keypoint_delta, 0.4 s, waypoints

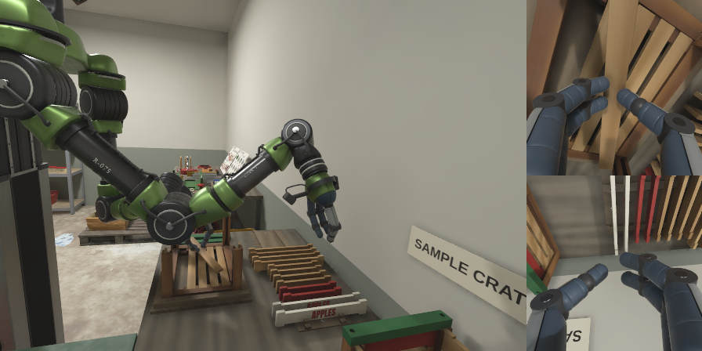R 165 240 580, 27 96 12, -29 -4 96, 12, tips 0 -15 145, 12 14 146, -12 14 146. L -194 408 822, 12 99 10, 81 -15 57, 8, tips 0 11 144, 12 -13 147, -12 -14 147. Base. Camera 490, 1 18 98, 100 -6 0

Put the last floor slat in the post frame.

R500500500501500496499500504t500500500i500500500m500500500 L447512484501500484509498503t500487493i500511495m500512495 B500500500
